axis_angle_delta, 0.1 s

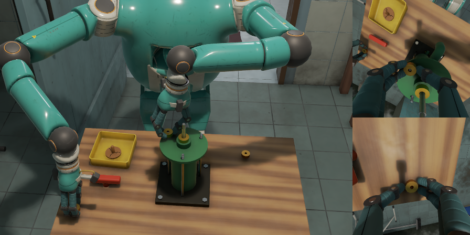R 586 -304 20, 15 -1 -99, 98 -10 15, 26, tips 0 -22 145, 12 21 147, -12 21 147. L 470 -29 200, 5 -14 -99, -32 93 -15, 17, tips 0 17 144, 12 -17 146, -12 -17 146. Base. Camera 1347 -26 1049, -74 1 -67, 3 100 -1

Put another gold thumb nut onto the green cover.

right position: 0.0 0.0 -0.2; rotation: -0.11 -0.99 0.06 0.1; gripper: 1.9; thumb: 0.0 0.3 0.0; index: 0.0 -0.3 0.0; middle: 0.0 -0.3 0.0
left position: 0.0 0.0 0.2; rotation: -0.05 0.00 1.00 0.5; gripper: 2.0; thumb: 0.0 0.2 0.0; index: 0.0 -0.3 0.0; middle: 0.0 -0.3 0.0
base: 0.0 0.0 0.0
